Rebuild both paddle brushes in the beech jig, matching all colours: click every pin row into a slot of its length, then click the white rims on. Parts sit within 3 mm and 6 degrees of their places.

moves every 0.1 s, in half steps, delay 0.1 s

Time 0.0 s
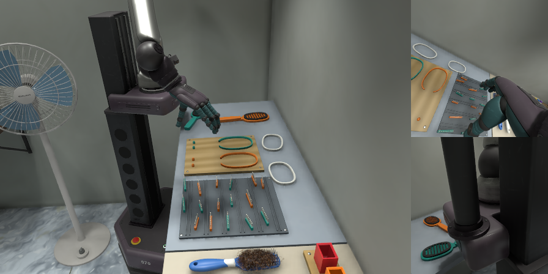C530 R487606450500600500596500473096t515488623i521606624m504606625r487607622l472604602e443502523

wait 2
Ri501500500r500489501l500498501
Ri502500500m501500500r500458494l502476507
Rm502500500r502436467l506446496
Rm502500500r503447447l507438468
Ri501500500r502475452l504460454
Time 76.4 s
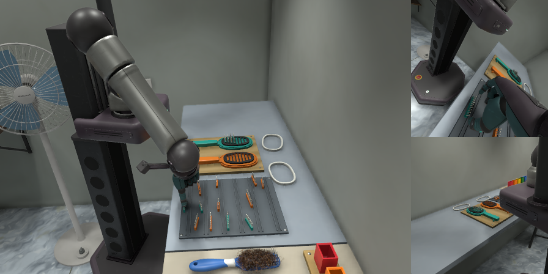C530 R473651427500600500489500599039t515509624i515584625m507544574r491540566l479539560e432532428

hold
hold
hold
R496514499500498500500
R494528499i500499500
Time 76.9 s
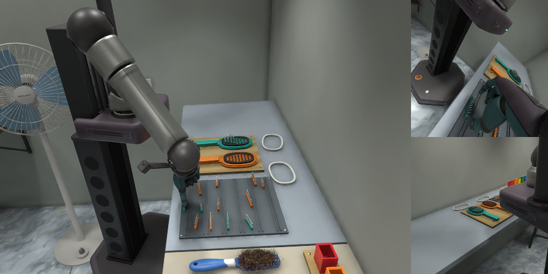C530 R473651427500600500489500599039t515509624i515584625m507544574r491540566l479539560e432532428

R494536499t501502500i500498500m500500499r500500499l500500499
R496532501500498500500t501500500i500499500m499500500r499500500l501500500
R498522502t500502500i500498500m500500499r500500499l500500499
Rt500501500i500499500m500500501r500500501l500500501
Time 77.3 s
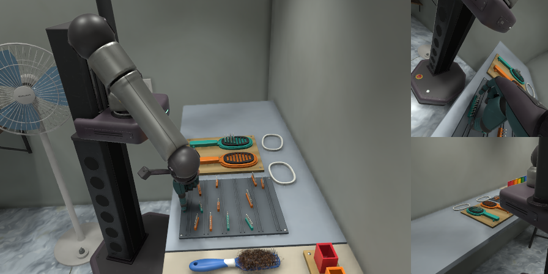C530 R473656427500600500488500599038t515510624i515583625m506544574r490540565l479539559e433535425

hold
Rt500504500i500495500
Rt500504500
Rt500504500i500495500l500500499
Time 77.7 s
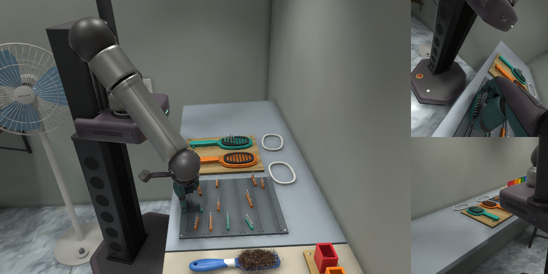C530 R473658427500600500488500599036t515511624i515581625m506544575r490540566l479539560e433536425

Rt500501500i500499500m500500499r500500499
Rm500500498
Rr500501498l501500499
Rm500500498
Rt500502500i500498500l500500499
Rl500500499
hold
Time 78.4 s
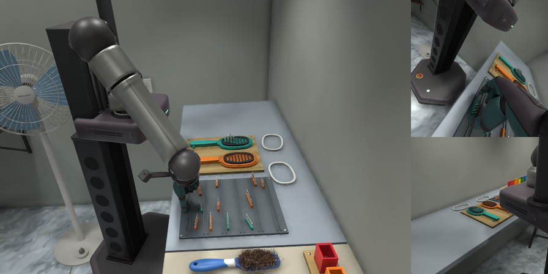C530 R473658427500600500488500599034t515512624i515580625m506544573r490541565l479539559e433536425

hold
R500476502
R501452504
R510424517500502502500
R521412537497502506500
R538426567497504508500
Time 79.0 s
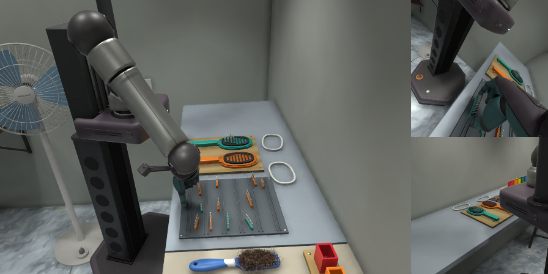C530 R473652427500600500488500599034t515513624i515579625m506544572r490541564l479539558e432532428

R552450595495504509500
R562474611497504510500
R568488618495506509500
R569494620497506510500
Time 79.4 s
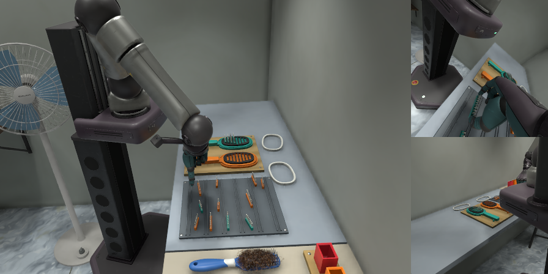C530 R481642440495600497490502599034t515513624i515579625m506544572r490541564l479539558e437523436

R569496620495506509500e570488533
R569494620497504510500e572492535
R570494618495504509500
R570496618497506508500
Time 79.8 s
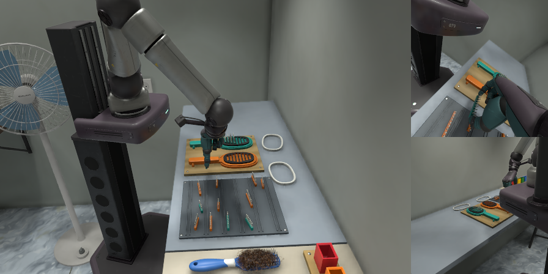C530 R493641460488599494493505600034t515513624i515579625m506544572r490541564l479539558e449521442

R570496618495506507500
R568496618497506508500
R567496620497506510500
R567496620497506510500
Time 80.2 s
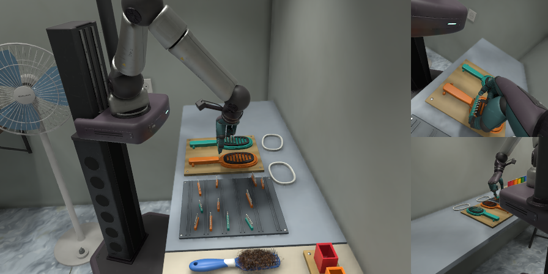C530 R505640480483598492496507600034t515513624i515579625m506544572r490541564l479539558e461522448

R570498618497504510500
R568502618497504510500
R562512613497504508500
R547534593497504506500
